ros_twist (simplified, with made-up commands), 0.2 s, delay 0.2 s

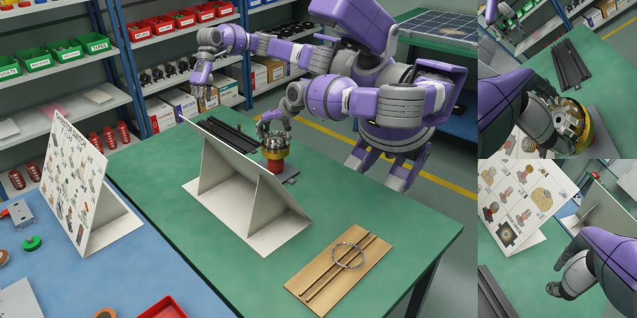R 436 -437 202, 0 0 -100, 91 42 0, 11, tips 15 29 124, 15 66 126, 7 44 74, -10 40 66. L 373 -139 143, 0 0 -100, -12 99 0, 74, tips 15 -2 125, 21 -91 126, 4 -91 125, -13 -92 121. Base. Camera 1094 594 794, -49 -65 -58, -76 64 -7

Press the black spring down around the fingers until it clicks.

right_twist: {linear: {x: 0.000, y: 0.000, z: 0.000}, angular: {x: 0.00, y: 0.00, z: 0.00}}
right_gripper: {position: 0.010}
right_thumb: {thumb_x: 0.000, thumb_y: 0.000, thumb_z: 0.000}
right_index: {index_x: 0.000, index_y: 0.000, index_z: 0.000}
right_middle: {middle_x: 0.000, middle_y: 0.000, middle_z: 0.000}
right_ring: {ring_x: 0.000, ring_y: 0.000, ring_z: 0.000}
left_twist: {linear: {x: -0.001, y: 0.002, z: -0.019}, angular: {x: 0.00, y: 0.00, z: 0.00}}
left_gripper: {position: 0.059}
left_thumb: {thumb_x: 0.004, thumb_y: -0.040, thumb_z: -0.001}
left_index: {index_x: 0.000, index_y: 0.020, index_z: 0.000}
left_middle: {middle_x: 0.001, middle_y: 0.009, middle_z: -0.002}
left_ring: {ring_x: 0.000, ring_y: 0.000, ring_z: 0.000}
cmd_vel: {linear: {x: 0.000, y: 0.000}, angular: {z: 0.00}}
